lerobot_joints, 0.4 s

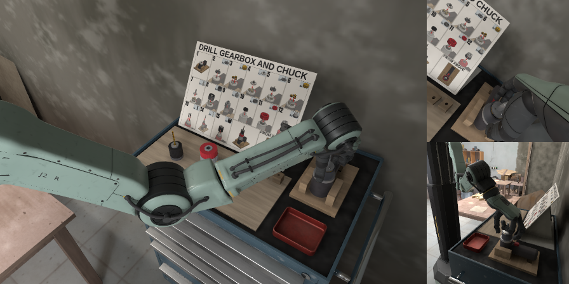R joints 35 41 71 23 -83 -38, 710 -327 111, -1 0 -100, 99 11 -1, 58, tips 20 18 149, 31 95 150, 8 95 150, -14 48 80. Torso joints 780. Base. Camera 130 -502 711, 53 52 -67, 67 -74 -5
{"j1.pos": 35.1, "j2.pos": 40.7, "j3.pos": 70.8, "j4.pos": 23.4, "j5.pos": -83.0, "j6.pos": -38.5, "grip.pos": 50, "thumb_x.pos": 19.6, "thumb_y.pos": 17.9, "thumb_z.pos": 148.8, "index_x.pos": 30.6, "index_y.pos": 94.6, "index_z.pos": 150.1, "middle_x.pos": 8.0, "middle_y.pos": 95.0, "middle_z.pos": 150.1, "ring_x.pos": -13.6, "ring_y.pos": 48.4, "ring_z.pos": 80.2, "t1.pos": 780.1, "forward.pos": 0.0, "left.pos": 0.0, "turn_left.pos": 0.0}

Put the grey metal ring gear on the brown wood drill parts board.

{"j1.pos": 35.0, "j2.pos": 40.7, "j3.pos": 70.9, "j4.pos": 23.4, "j5.pos": -83.0, "j6.pos": -38.5, "grip.pos": 31, "thumb_x.pos": 19.7, "thumb_y.pos": 30.5, "thumb_z.pos": 148.8, "index_x.pos": 30.6, "index_y.pos": 81.6, "index_z.pos": 150.2, "middle_x.pos": 8.0, "middle_y.pos": 82.8, "middle_z.pos": 150.1, "ring_x.pos": -13.4, "ring_y.pos": 48.4, "ring_z.pos": 80.6, "t1.pos": 780.1, "forward.pos": 0.0, "left.pos": 0.0, "turn_left.pos": 0.0}
